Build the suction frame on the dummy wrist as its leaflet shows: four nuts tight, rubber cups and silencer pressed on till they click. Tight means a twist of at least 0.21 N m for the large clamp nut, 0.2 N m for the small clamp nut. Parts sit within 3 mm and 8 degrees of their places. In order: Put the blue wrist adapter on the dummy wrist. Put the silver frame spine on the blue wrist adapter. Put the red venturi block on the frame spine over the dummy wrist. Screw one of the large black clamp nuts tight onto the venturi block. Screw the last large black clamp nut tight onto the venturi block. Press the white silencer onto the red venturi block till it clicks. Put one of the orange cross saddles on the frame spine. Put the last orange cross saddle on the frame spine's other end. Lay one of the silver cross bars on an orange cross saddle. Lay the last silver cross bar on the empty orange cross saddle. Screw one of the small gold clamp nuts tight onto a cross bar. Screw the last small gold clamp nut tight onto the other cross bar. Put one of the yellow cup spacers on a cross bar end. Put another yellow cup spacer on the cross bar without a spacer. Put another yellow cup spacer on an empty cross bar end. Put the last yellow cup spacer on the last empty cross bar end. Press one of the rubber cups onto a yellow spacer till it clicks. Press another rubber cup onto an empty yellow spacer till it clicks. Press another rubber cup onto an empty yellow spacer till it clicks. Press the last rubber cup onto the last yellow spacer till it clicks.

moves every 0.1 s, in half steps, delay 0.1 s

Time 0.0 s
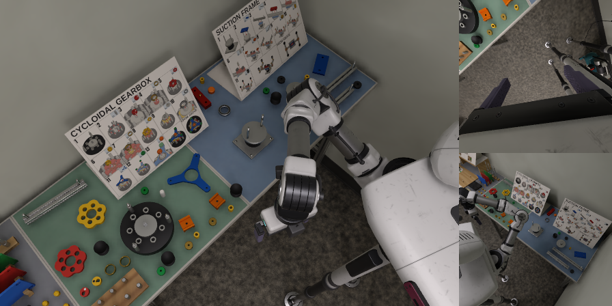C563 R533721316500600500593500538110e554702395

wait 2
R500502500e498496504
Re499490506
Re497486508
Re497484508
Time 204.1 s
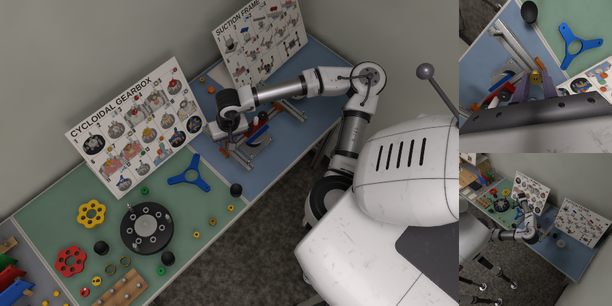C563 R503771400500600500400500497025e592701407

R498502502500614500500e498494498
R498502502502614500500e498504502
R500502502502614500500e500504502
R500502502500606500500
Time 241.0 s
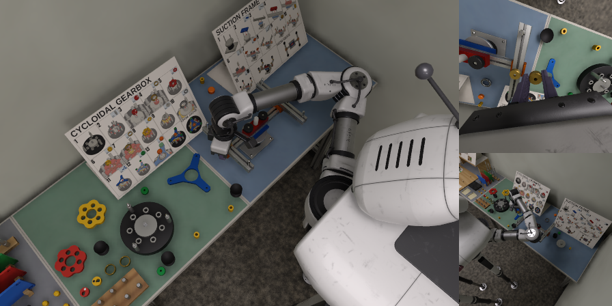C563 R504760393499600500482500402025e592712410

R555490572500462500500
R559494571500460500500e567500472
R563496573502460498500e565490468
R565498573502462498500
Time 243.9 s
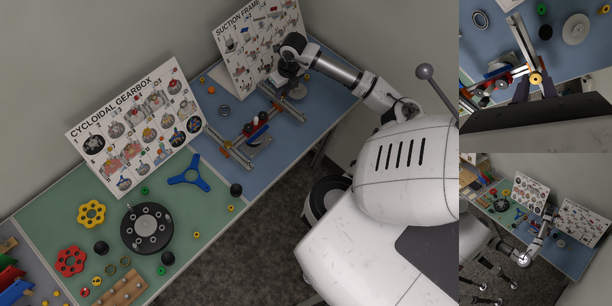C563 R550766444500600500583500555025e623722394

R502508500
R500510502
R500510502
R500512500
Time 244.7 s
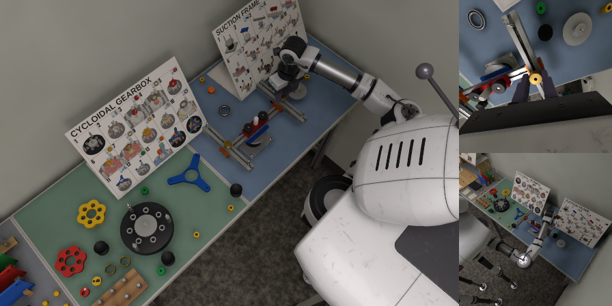C563 R550771445500600500583500555025e624724394

hold
R498508498500498500500
hold
hold
R500504498500516500500
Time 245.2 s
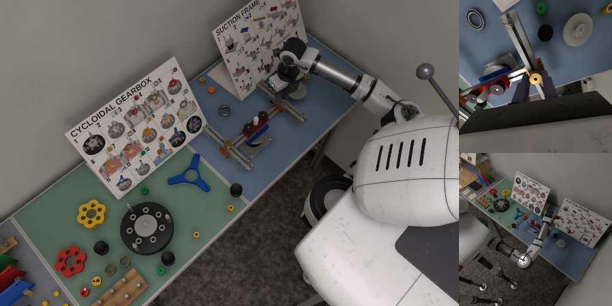C563 R550771445500600501583500556025e624724394

R500502500500536500500
R500502500498568500500
R500502500498596500500
R500502500500612500500
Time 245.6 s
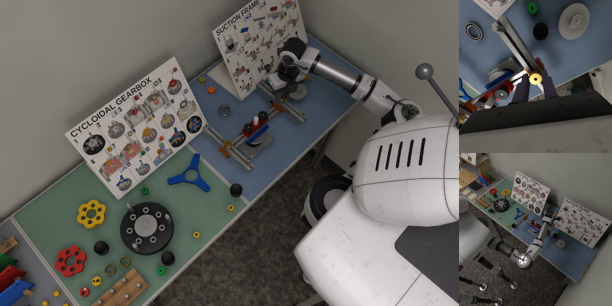C563 R551771445500600500599500515025e624723394

R500502498500616502500e502496498
R500502498500616502500
R498502498500614502500
R498502500500614502500
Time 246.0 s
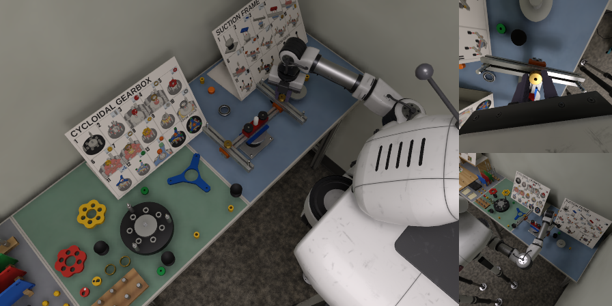C563 R551771445500600501584500445025e624721393

R498502500500614502500
R498502500500614502500
R498502500500614502500e502496498
R498502500500614502500
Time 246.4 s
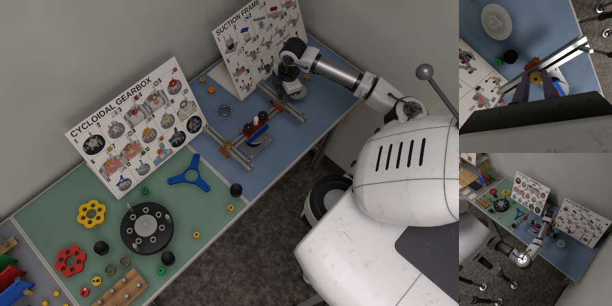C563 R551771445500600500518500402025e624719393

R498502500500614502500
R496502500500616500500
R496502502500616500500
R498502502500614502500
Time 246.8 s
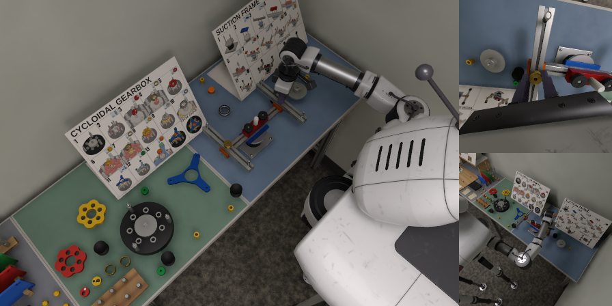C563 R551771444500600500432500427025e624716393

R498502502502614502500e500490498
R498502502500614500500
R498502502500614500500
R498502502500614500500
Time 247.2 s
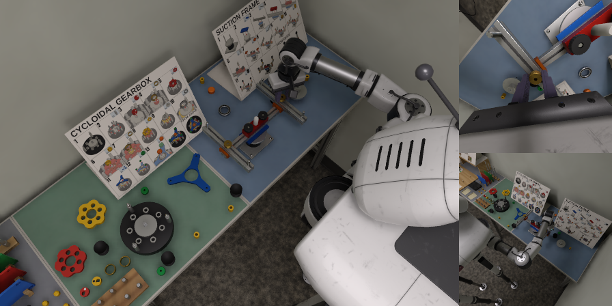C563 R551771444500600500401500489025e624713392

R498502502502616500500
R500502502502616500500e498486498
R500502502500614500500
R500502502500614500500
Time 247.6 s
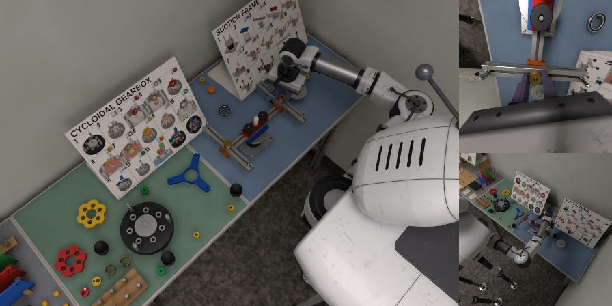C563 R550771444500600500431500572025e623710392

R500502502500614500500
R500502502500616500500
R502504502500608500500
R502504502500570500500
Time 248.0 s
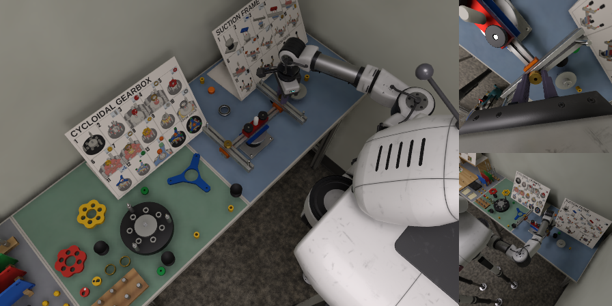C563 R550771445500600500495500600024e622704391

hold
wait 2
R502504500500500500510
R502504500500500500508
hold
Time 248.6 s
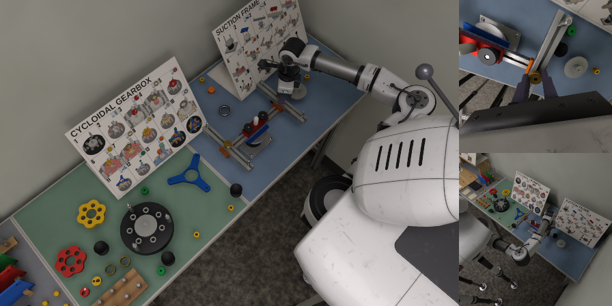C563 R550771445500600500517500599025e622704391

hold
hold
hold
R500498500500474500500
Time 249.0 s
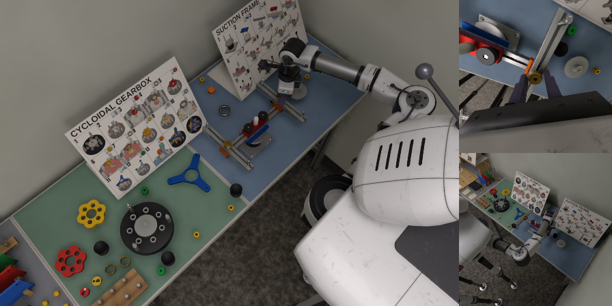C563 R551772445500600500516500599033e622704391

R500498500500430500500
R500500500502398500500e505528505
R500500500502386500500
R500500500500384500500
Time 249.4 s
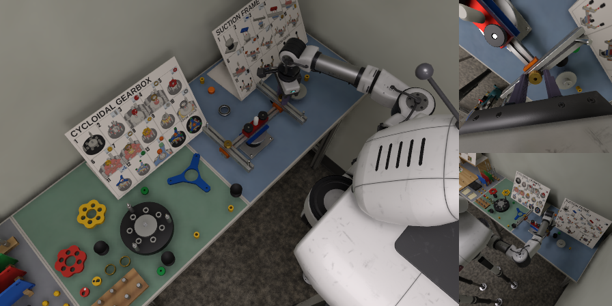C563 R551771445500600501447499585033e623708391

R500500500500384500500
R498500500500384500500
R500500500502384500500
R500500500500384498500
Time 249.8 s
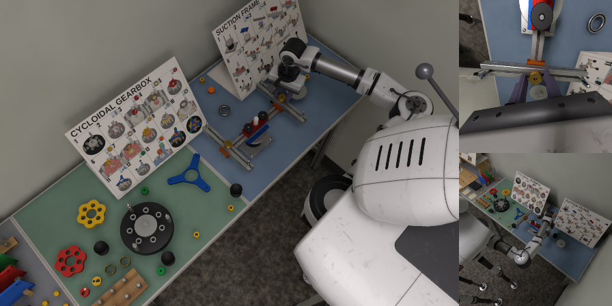C563 R551771445499600501404499528033e624712392

R500500500500384498500
R498500502500384500500
R500500500500384500500
R500500500500384500500
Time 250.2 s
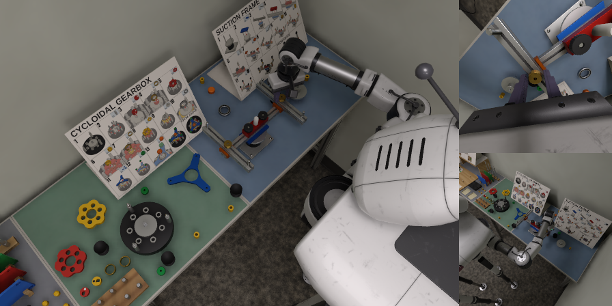C563 R551771445500600500415500448033e624715393

R500500500500384500500e502520502
R500500500500384500500
R500500500500384500500
R500500500500384500500
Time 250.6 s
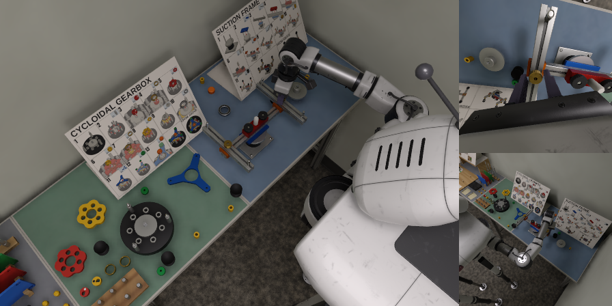C563 R551771445500600500481500402033e624719393

R500500500500384500500
R500500500500384500500
R500500500502384500500
R500500500502384500500
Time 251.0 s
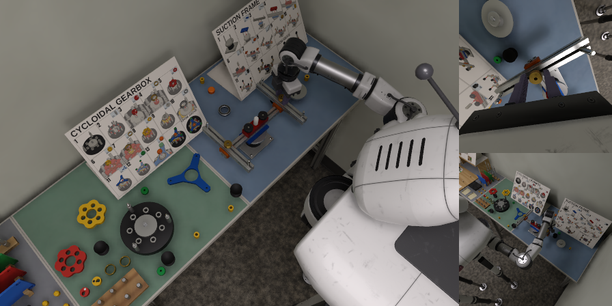C563 R551771445500600500559501420033e624721393

R500500500500384498500
R500500500500384498500
R500500500500384500500
R500500500500384500500e502516500
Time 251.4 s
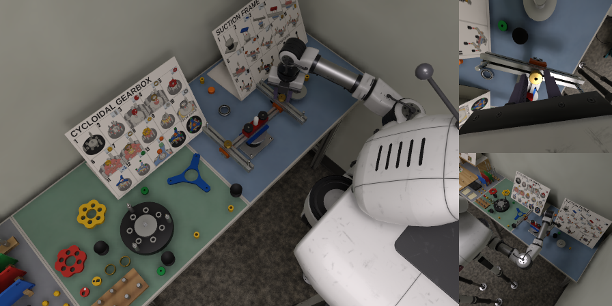C563 R551771445500600501599500490033e624723393

R500500500500384498500
R500500500500408498500
R500498500500454500500
R500500500500488500500
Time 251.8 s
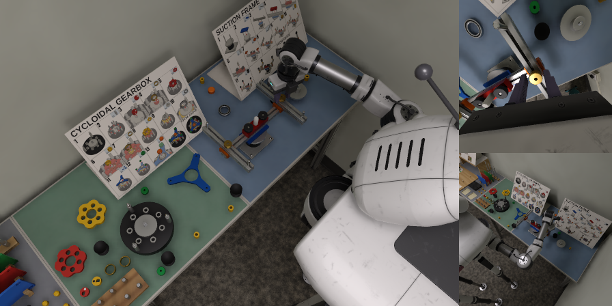C563 R550771445500600500587500549033e624725394

hold
R500500500500500500467
hold
hold
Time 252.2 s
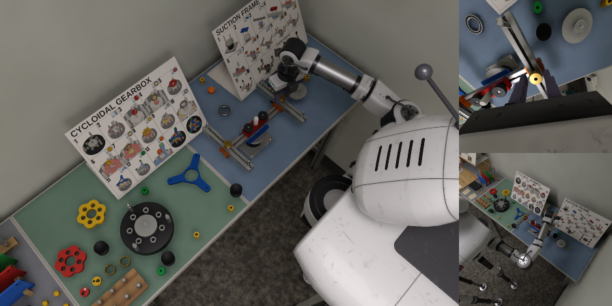C563 R550771445500600500587500550033e624725394

hold
hold
hold
R500500500500524500500
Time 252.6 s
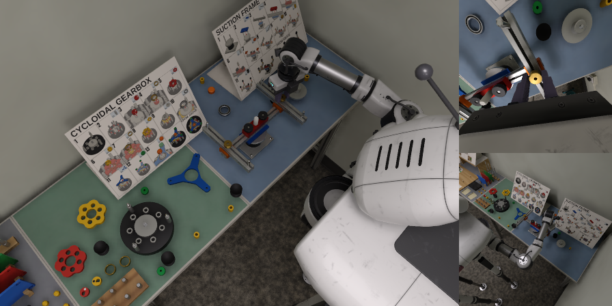C563 R551771445500600500587500549025e624725394

R500502500500570500500
R500502500500604500500
R500502500500616500500
R500502500500616500500
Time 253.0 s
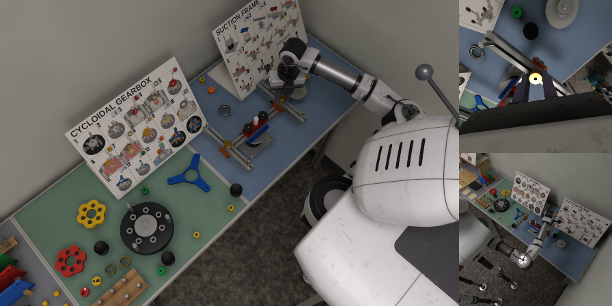C563 R551771445500600501598500479025e624723393

R500502500500616502500e500500500
R500502500500616502500
R498502500500618502500
R498502500500618502500
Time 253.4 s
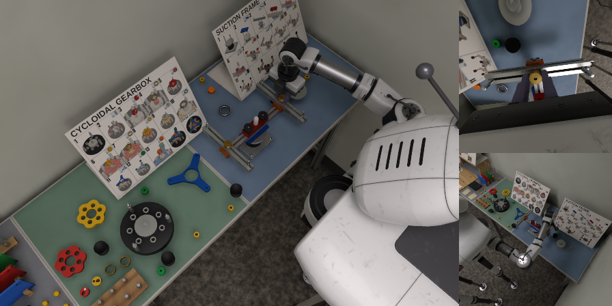C563 R551771445500600500559500419025e624721393

R498502500500616502500
R498502500500616502500
R498502500500618502500
R498502500500618502500
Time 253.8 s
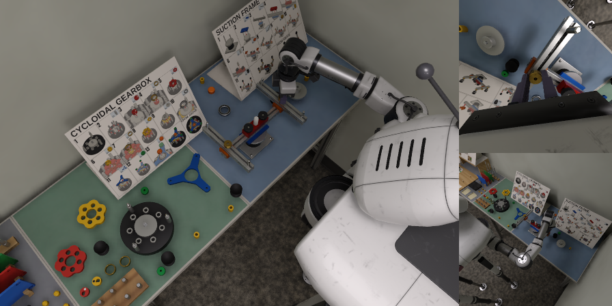C563 R551771445500600500469500405025e624719393

R498502502500616500500
R498502502500616500500
R498502502500618500500
R498502502500618500500e500490498
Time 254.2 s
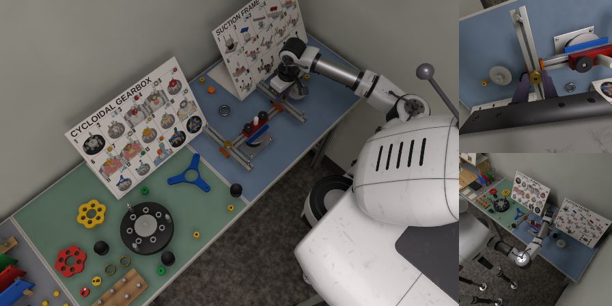C563 R551771445500600500409500459025e624715393

R498502502502616502500
R498502502502616502500
R498502502500618500500
R500502502500618500500
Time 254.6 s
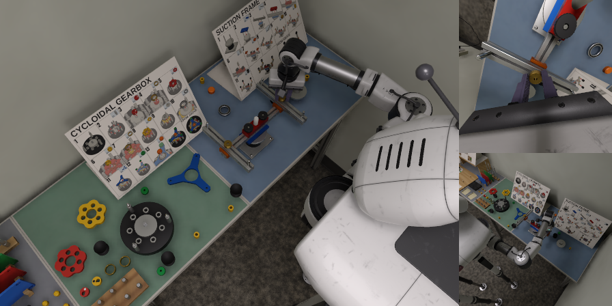C563 R551771445500600500405500530025e623712392

R500502502500616500500
R500502502500616500500e498486498
R500502502500618500500
R500502502500618500500
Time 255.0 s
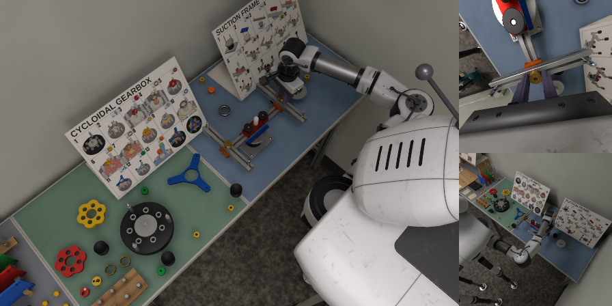C563 R551771445500600500459500591025e623708391

R500502502500618500500
R500502500500592500500
R500502500500548500500
hold
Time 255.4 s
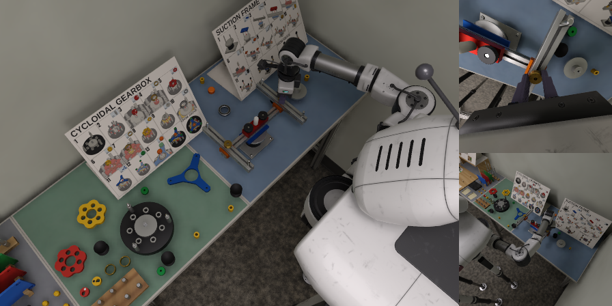C563 R550771445500600500520500598025e622704391

hold
hold
R500502500500498500510
R500502500500498500508
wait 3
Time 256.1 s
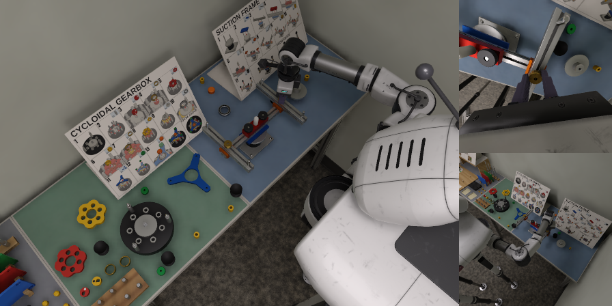C563 R551771445500600500520500598034e622704391

hold
R500500500500476500500
R500500500500430500500
R500500500500396500500
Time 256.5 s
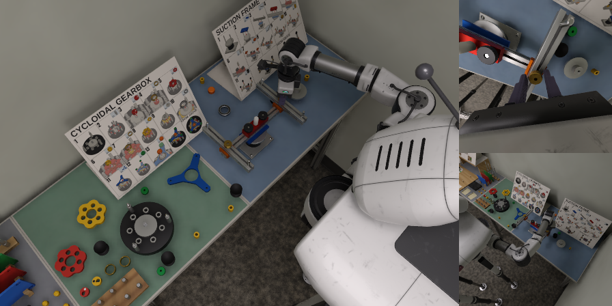C563 R550772445500600500499500600033e622705391

R500500500500384500500e508530503
R500498500500384500500
R500500500500384500500
R500500502502384500500
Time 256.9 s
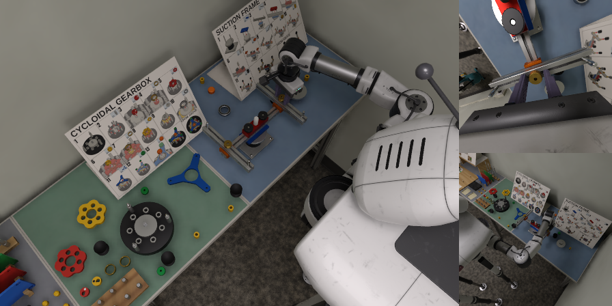C563 R551771445500600500426500567033e623710392

R500500502502382500500
R500500500500382500500
R500500500500382500500
R500500500500384500500
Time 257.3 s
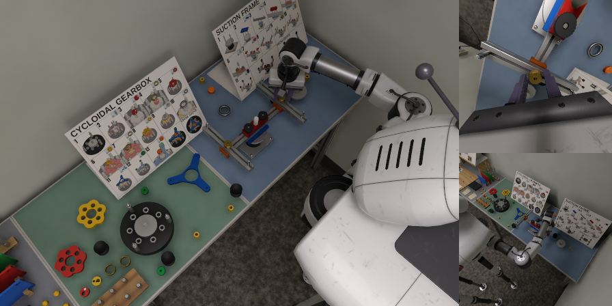C563 R551771445500600501402500479033e624714392

R500500500500384498500
R500500500500384498500
R500500500500382500500e502522502
R500500500500382500500
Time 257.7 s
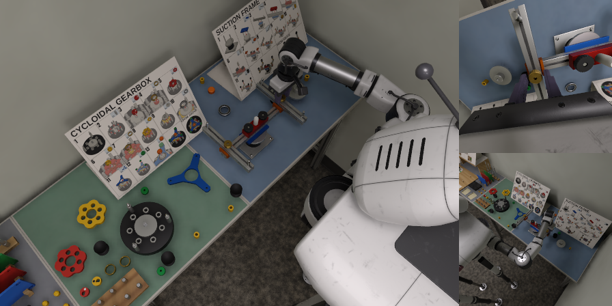C563 R551771445500600500441500419033e624717393

R500500500500384500500
R500498500500384500500
R500500500500382500500
R500500500500382500500
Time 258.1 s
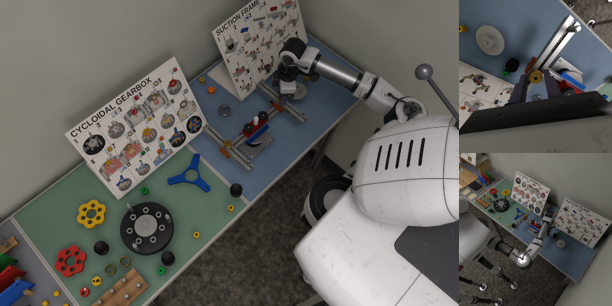C563 R551771445500600500521500402033e624720393

R500500500500384500500
R500500500500384500500
R500500500500382500500
R500500500500382498500
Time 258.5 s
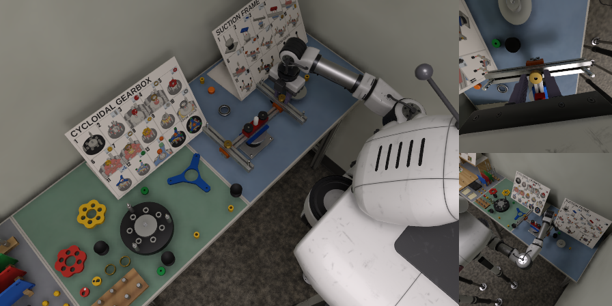C563 R551771445499600500587501450033e624722393

R500500500502384498500
R500500500500384500500
R500500500500384500500
R500500500500408500500
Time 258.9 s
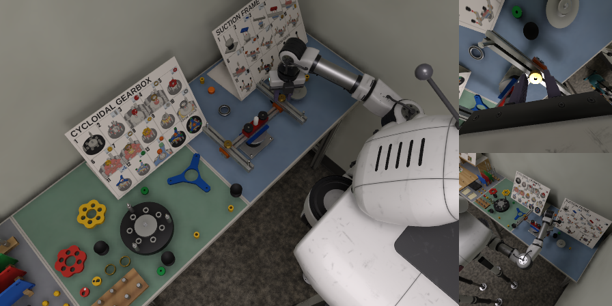C563 R551771445500600500595500530033e624724394

R500500500500452500500
R500500500500486500500
hold
R500500500500500500467
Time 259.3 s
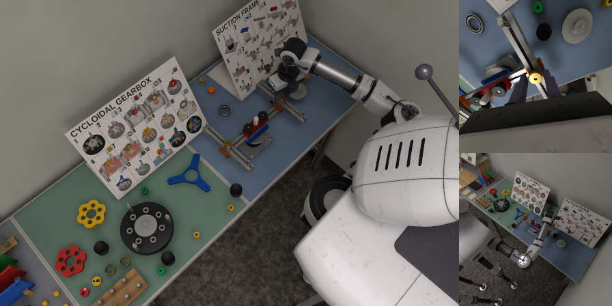C563 R550771445500600500586500550033e624724394

hold
hold
hold
hold
hold
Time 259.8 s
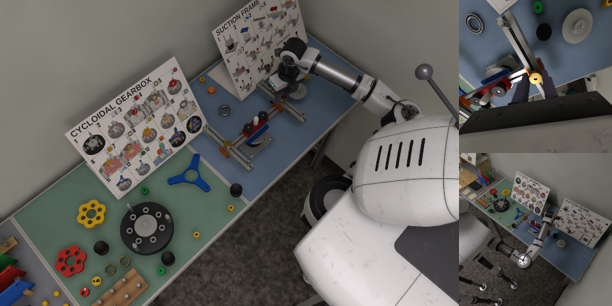C563 R551771445500600500586500550025e624724394

R500500500500526500500
R500500500500570500500e500498500
R500500500500604500500
R500500500500614500500
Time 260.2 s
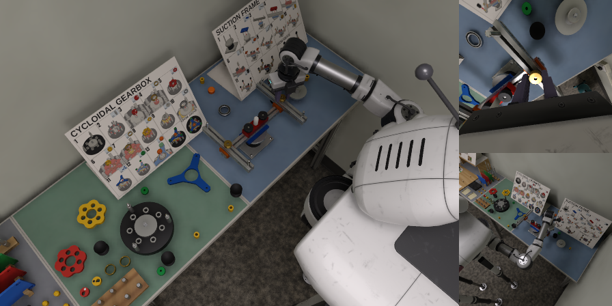C563 R551771445500600500599500510025e624724394

R500500500500616500500
R500500500500618500500e500496500
R500500500500618500500
R498500500500616502500
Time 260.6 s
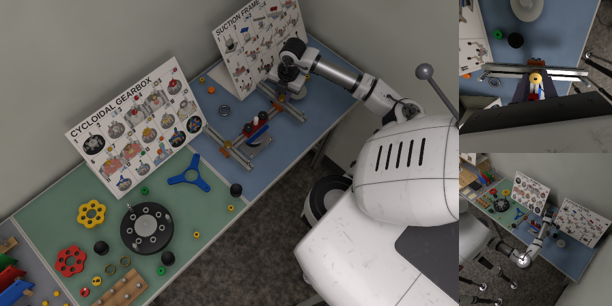C563 R551771445500600500574500433025e624722393

R498500500500616502500
R498500500500618502500
R498500500500618502500
R498500500500616502500
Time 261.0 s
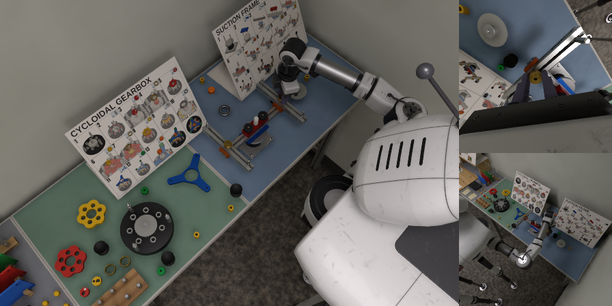C563 R551771445500600500500500400025e624720393

R498500500500616500500
R498500502500616500500
R498500502500618500500
R498500502500618502500e500492498
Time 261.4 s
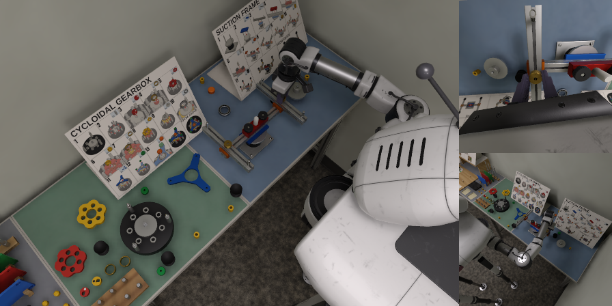C563 R551771444500600500419500441025e624716393

R498500502500618502500
R498500502500616500500
R498500502500616500500
R498500502502616500500
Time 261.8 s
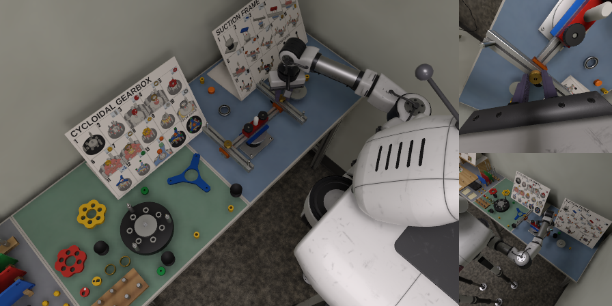C563 R551771444500600500400500509025e624713392

R500500502502618500500e498484498
R500500502500618500500
R500500502500618500500
R500500502500616500500
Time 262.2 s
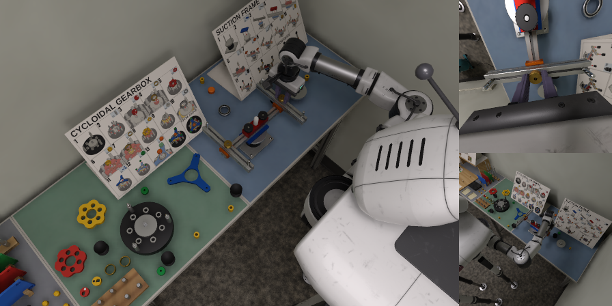C563 R550771445500600500440500580025e623710392

R500500502500616500500
R500502502500618500500e498480496
R500502502500592500500
R500500500500548500500
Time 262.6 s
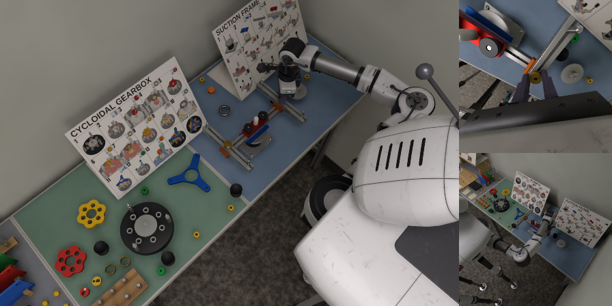C563 R550771445500600500514500599025e622705391

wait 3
R500500500500500500510
R500500500500500500508
hold
hold
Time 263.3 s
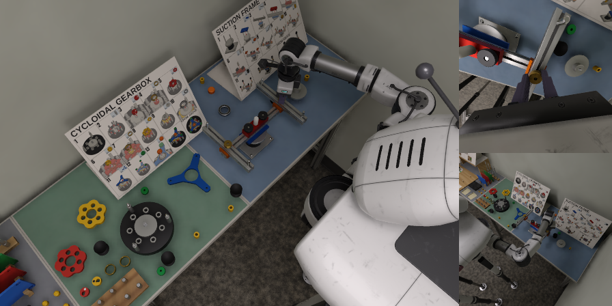C563 R550771445500600500520500598025e622705391

hold
hold
R500500500500474500500
R500500500500430500500
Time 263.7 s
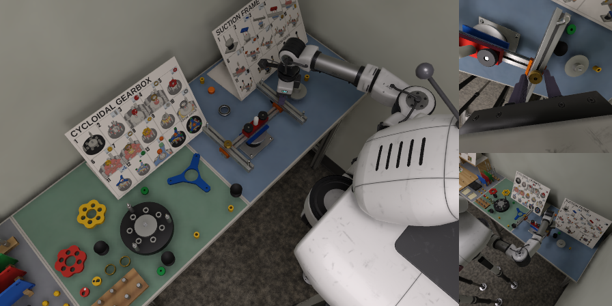C563 R550771445500600500514500599033e622705391

R500500500500398500500
R500500502502386500500
R500500502502382500500
R500500500500382500500e504528503
